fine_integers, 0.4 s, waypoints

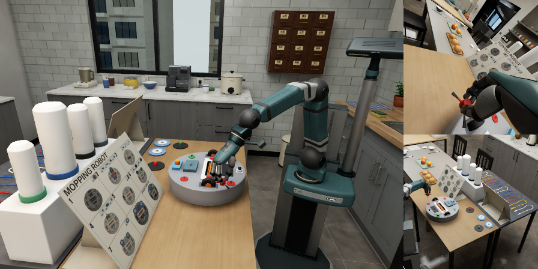R 504 -305 1006, 1 0 -100, 81 -59 1, 12, tips 15 32 124, 25 59 125, 6 59 125. Base. Camera 1269 -71 1495, -86 -36 -37, -40 92 2
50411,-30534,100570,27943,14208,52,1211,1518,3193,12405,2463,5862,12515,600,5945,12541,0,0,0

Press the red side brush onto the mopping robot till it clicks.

42516,-29737,99765,28524,13115,-56,52,1715,5456,11530,2209,4784,12126,549,4753,11950,7,0,2
